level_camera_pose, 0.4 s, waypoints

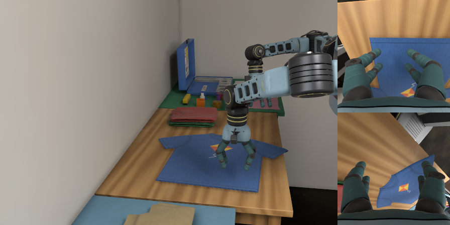R 363 509 1559, 1 96 -29, 42 -27 -87, 112, tips 19 -66 131, 19 66 131, -19 66 131, -19 -66 131. L 196 545 1083, 0 100 0, -96 1 27, 52, tips 19 35 131, 19 -34 131, -19 -34 131, -19 34 131. Base. Camera 624, -1 33 95, 100 3 0
R591627640501596471542473413112t500500500i500500500m500500500r500500500 L549636521500600500404501527052t500500500i500500500m500500500r500500500 B500500500

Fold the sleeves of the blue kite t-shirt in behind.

R576631613504599488588491454112 L549636521501600500404501527053
